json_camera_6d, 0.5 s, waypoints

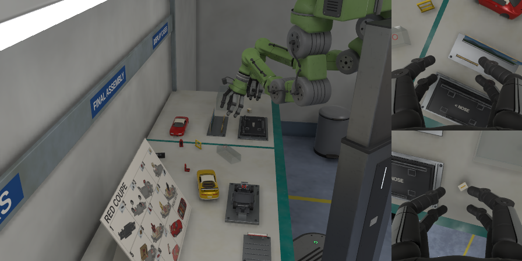R 295 -176 2136, -14 94 32, -10 -34 94, 36, tips 18 -26 146, 18 26 147, -18 26 147, -18 -26 146. L 152 -94 1906, -36 88 31, -27 -42 87, 72, tips 18 44 147, 18 -44 147, -18 -44 147, -18 44 147. Base. Camera 875, 0 -90 -44
{"right": {"position": [0.295, -0.176, 2.136], "rotation": [-0.984, -0.103, -0.143, -0.101, -0.336, 0.936], "gripper": 0.036, "thumb": [0.018, -0.026, 0.146], "index": [0.018, 0.026, 0.147], "middle": [-0.018, 0.026, 0.147], "ring": [-0.018, -0.026, 0.146]}, "left": {"position": [0.152, -0.094, 1.906], "rotation": [-0.894, -0.223, -0.388, -0.272, -0.419, 0.867], "gripper": 0.072, "thumb": [0.018, 0.044, 0.147], "index": [0.018, -0.044, 0.147], "middle": [-0.018, -0.044, 0.147], "ring": [-0.018, 0.044, 0.147]}, "base": [0.000, 0.000, 0.000]}

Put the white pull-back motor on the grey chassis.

{"right": {"position": [0.263, -0.145, 2.156], "rotation": [-0.872, -0.046, -0.488, -0.431, -0.401, 0.808], "gripper": 0.036, "thumb": [0.018, -0.026, 0.146], "index": [0.018, 0.026, 0.147], "middle": [-0.018, 0.026, 0.147], "ring": [-0.018, -0.026, 0.146]}, "left": {"position": [0.152, -0.094, 1.906], "rotation": [-0.895, -0.223, -0.388, -0.272, -0.418, 0.867], "gripper": 0.073, "thumb": [0.018, 0.044, 0.147], "index": [0.018, -0.044, 0.147], "middle": [-0.018, -0.044, 0.147], "ring": [-0.018, 0.044, 0.147]}, "base": [0.000, 0.000, 0.000]}
